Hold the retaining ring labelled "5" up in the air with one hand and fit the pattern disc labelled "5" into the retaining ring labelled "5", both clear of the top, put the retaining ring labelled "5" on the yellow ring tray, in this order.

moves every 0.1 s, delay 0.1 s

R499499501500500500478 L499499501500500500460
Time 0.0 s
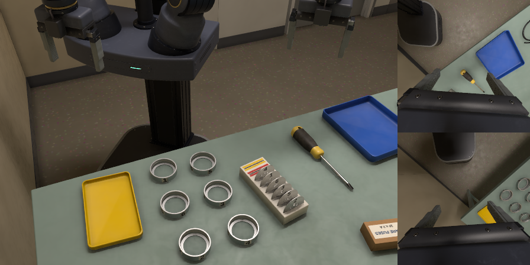C542 R432611431500600500594500466110e392533495 L571615450500600500594500466110e521522501

R503502500501502499500 L498501497500501500460
R509506498502505497500 L496504490499503501460
R517511495503510495500 L494507481498505501460
R524515493504513493500 L492510474498507501460
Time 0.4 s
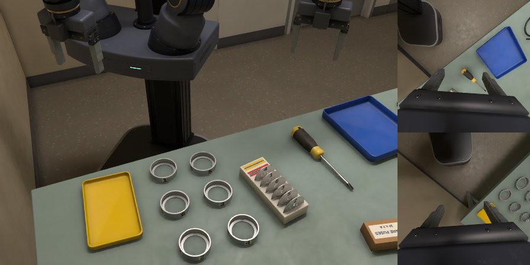C542 R436614429504600503591497459088e393535492 L569616445499600499593501462074e523523498

R529517492504515491500 L491512469497508502460
R530517491504516490500 L490512468497509502460
R529517491505516491500 L490511468497509502460
R529518491505516491500 L490511468497508502467
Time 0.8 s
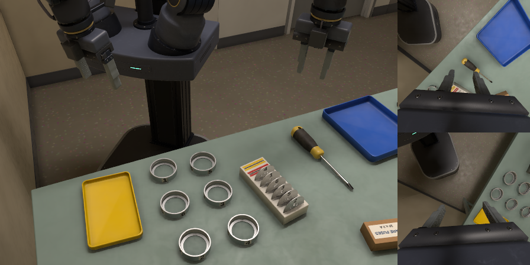C542 R449622425518598508578490438088e398541484 L565622431496600496587502451029e528526490

R528517491505516491500 L491512469497508502500
R528517490505516491500 L491512469497508502500
R529517490504516490500 L490512468497508502500
R529516490504515491500 L490512468497509502500
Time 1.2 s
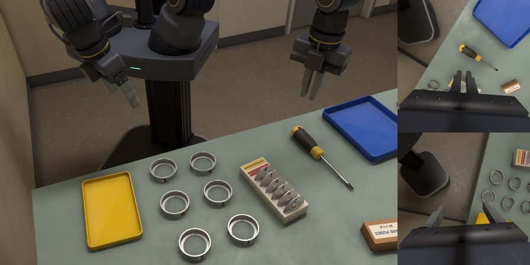C542 R462630420533594509559486421088e402549477 L562628416492599493580503441010e532532480

R529516490505516491500 L490512469497509502500
R529517490505516491500 L491512469497508502500
R528517490504516491500 L490511469497508502500
R528516489504516491500 L490511469497508502500
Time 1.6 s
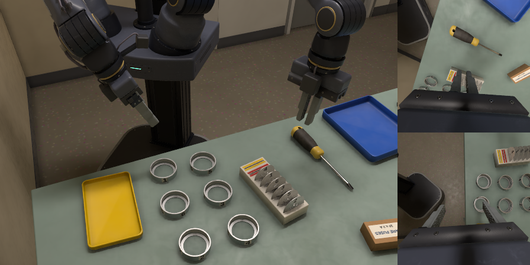C542 R474638415547588506537487408088e406556472 L558633402487599491572503430010e535538471

R528516489505515491500 L490512469497508502500
R528516489505515491500 L490512469497509502500
R529516489504516490500 L490512469497509502500
R528516489504516491500 L491511469497508501500
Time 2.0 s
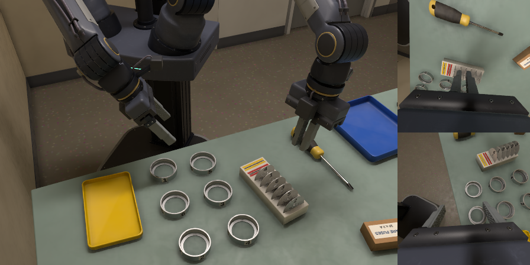C542 R487645410559581500513491401088e410565468 L554639388483598489562502422010e537547461

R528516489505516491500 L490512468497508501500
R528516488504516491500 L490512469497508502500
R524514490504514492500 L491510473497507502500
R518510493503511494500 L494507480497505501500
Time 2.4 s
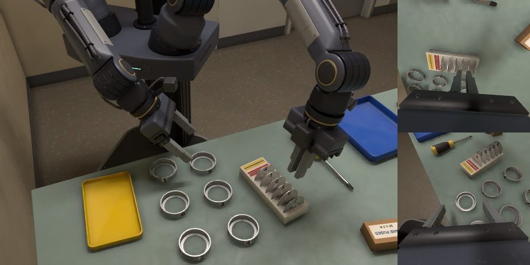C542 R499652404568573491489498401088e415574465 L550645374479597488552501415010e538558451

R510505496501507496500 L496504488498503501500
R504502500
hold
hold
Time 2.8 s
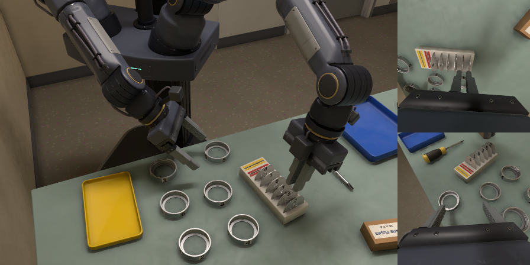C542 R502654403570571488483500401088e417576464 L549646371477597487550500413010e538562449

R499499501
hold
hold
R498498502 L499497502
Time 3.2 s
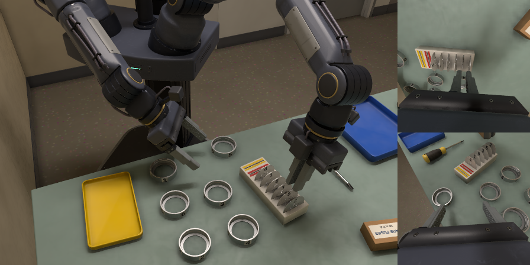C542 R502654403570571488483500401088e416576464 L549646371477597487550500413010e538562449

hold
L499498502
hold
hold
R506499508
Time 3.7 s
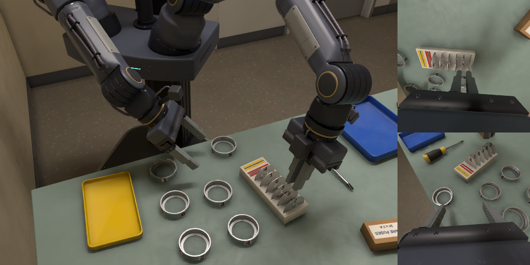C542 R502654403570571488483500401088e416576464 L549646371477597487550500413010e538561449

R514499517
R522500526
R526500531
R523501528
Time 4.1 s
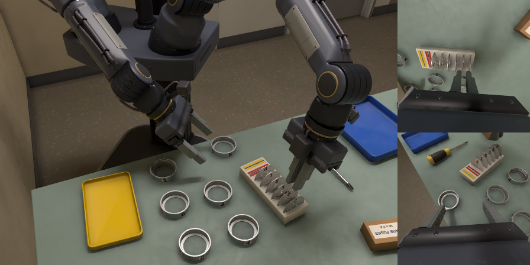C542 R509654411570571488483500401088e420572467 L549646371477597487550500413010e538561449

R517500520e507499502
R509499511e503502500
Re501502500
R499499501500500499500
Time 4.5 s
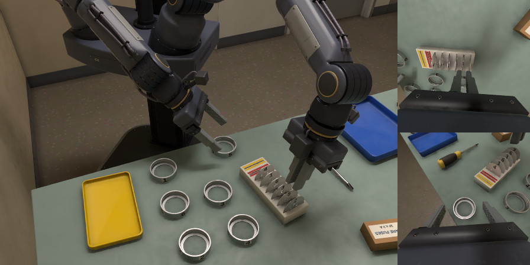C542 R515655418569571488483500401088e422572467 L549646371477597487550500413010e538561449

R499499501
hold
hold
hold
R501503501 L499503502
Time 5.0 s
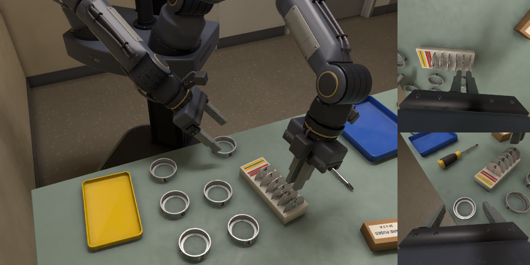C542 R515655418570570488483500401088e422572467 L549646371477597487550500413010e538561449

R502507500 L499507503
R504511500500500501500 L499511503500501499500
R505513500 L499513502
R505512500 L499513502500500500500
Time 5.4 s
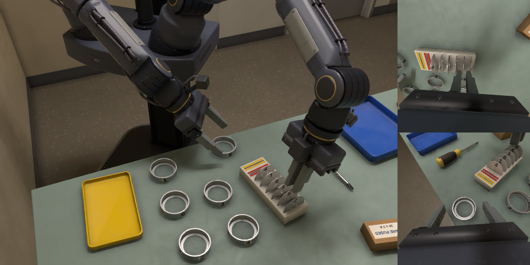C542 R516658417569571488483500401088e424576467 L549649372478597487549500413010e538563448

R503509500 L499511502
R502506501 L499508502
R502504502 L500505501
L500502501
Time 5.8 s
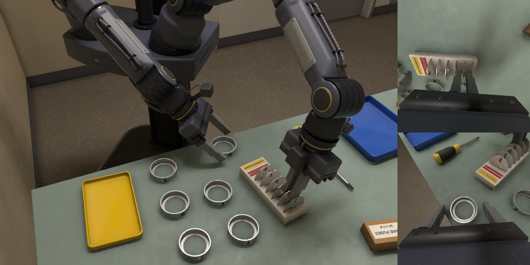C542 R518663417569571488483500401088e426579466 L549654372478597487550500413010e539565448

R500500501
R499499501500500500460 L499498502500500500490
R499499501500500500460 L499498501
R499499501500500500460 L499499501
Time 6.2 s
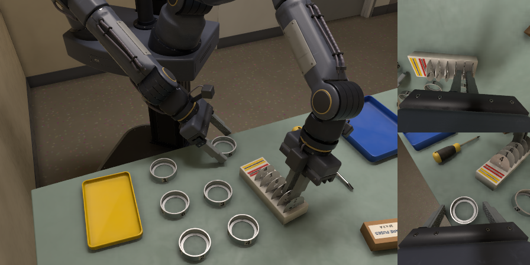C542 R518663417569571488483500401088e426579466 L549655372478597487550500413010e539565448

hold
R500500501500500500460
R500499501500500500460
R499499502500500500490
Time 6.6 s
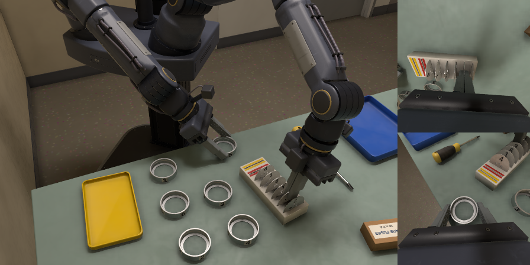C542 R518663417569571488483500401063e426579466 L549655372478597487550500413000e539565447

R499499502500500500490
R500499501500500500490
R500499501
hold
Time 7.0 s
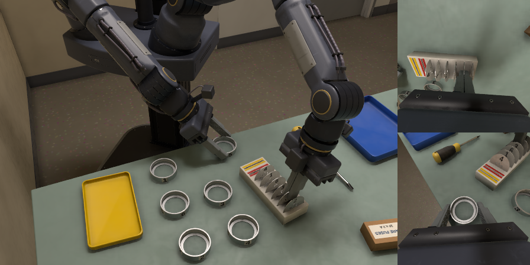C542 R518663417569571488483500401063e426579466 L549655372478597487550500413000e539565447

hold
hold
R499494501 L500494501
R499487501 L499488501
R499479501 L499480501
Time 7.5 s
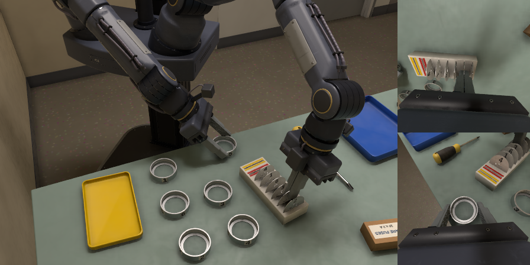C542 R518661417569571488483500401063e426577467 L549653372478597487550500413000e539564448

R497474499500500499500 L499474502
R489475494499501498500 L498465502
R481479487499502497500 L493461502502499501500
R477483482499502496500 L479465502506495503500
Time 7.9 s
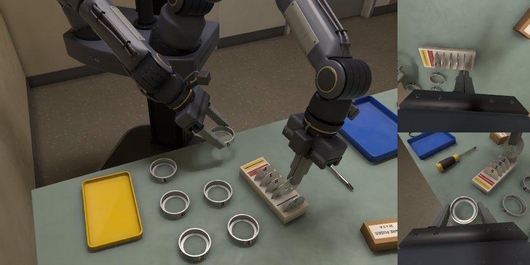C542 R514651414571569487482500402063e421571467 L547639372477597488550501413000e537558450

R474485480499502496500 L465473503510492506500
R472487479499503496500 L458481505511491507500
R470487478499503496500 L456484505512490508500
R469488477498503495500 L454486505513489508500
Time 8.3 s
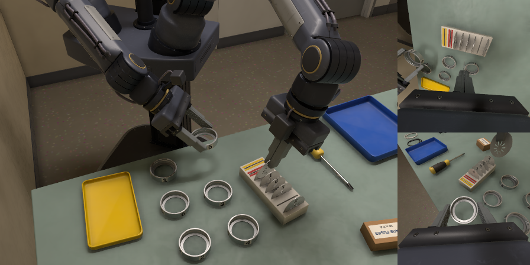C542 R502645404574565483478500403063e410571465 L531630373469595500560520423000e531556448

R469489476498503495500 L454488505513489508500
R469489477499503495500 L455488505512490508500
R468488476499504495500 L455488505512490508500
R468488476499504495500 L454488504512490508500
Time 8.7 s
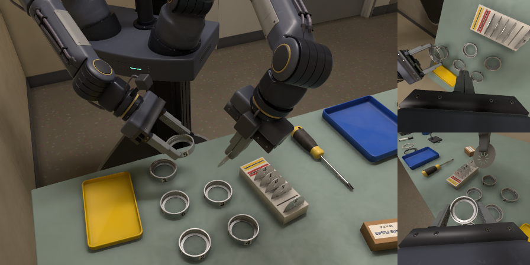C542 R489641393578559478473500404063e399574463 L511625375457590512568540439000e525557445

R469488477499503495500 L455488504512490508500
R468488476498503495500 L454488504512489508500
R469489478498503495500 L454490504512489508500
R476491482499503496500 L456491505512491507500
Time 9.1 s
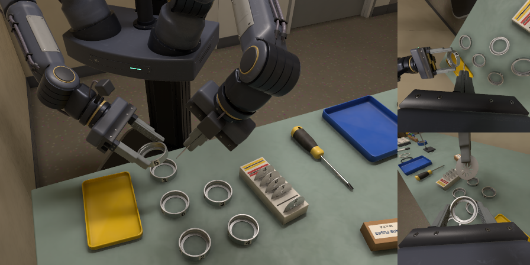C542 R475636383581552473468500405063e391577463 L491621376445581519571558459000e521558442

R482494487499502497500 L459494505511492507500
R491496495 L465501505508493505500
L471509505505495503500
R500498501 L481512505502498502500
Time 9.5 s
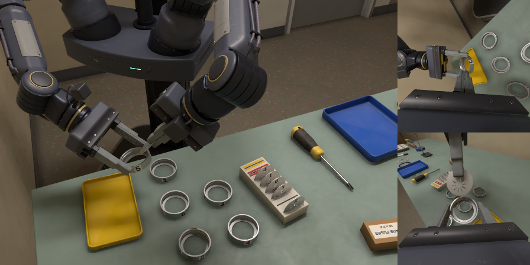C542 R471634379582550471467500406063e389579462 L476621377437574523570567475000e517559440

L489511504
L495506503
hold
R499499502
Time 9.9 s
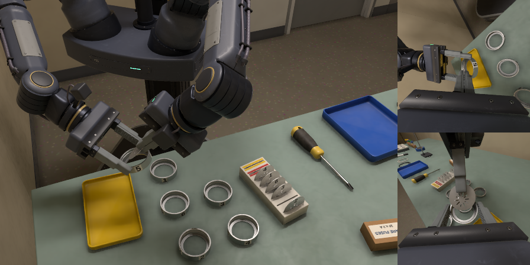C542 R471634379582550471467500406063e390579462 L473625378436573524569568475000e517559440

hold
hold
L498502502
L497506502499499500500
L495509502
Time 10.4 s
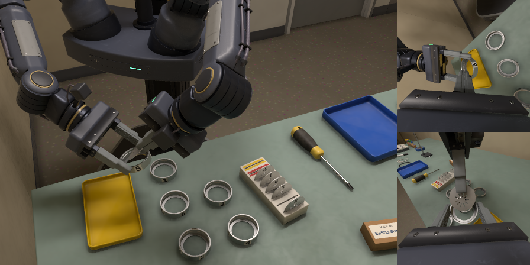C542 R471634379582550471467500406063e389579462 L473626378436573523569568475000e517559440

L494509503
L493508503
L494506503
L496504503
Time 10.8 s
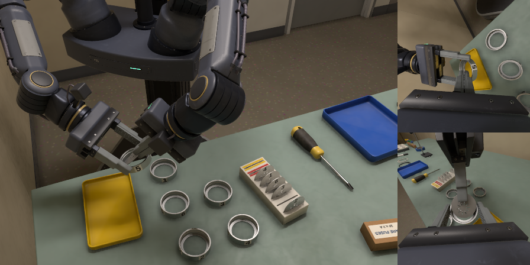C542 R471634379582550471467500406063e389579462 L470630379436573523569568475000e517560439

L497502502500499500512
L498500502
hold
hold
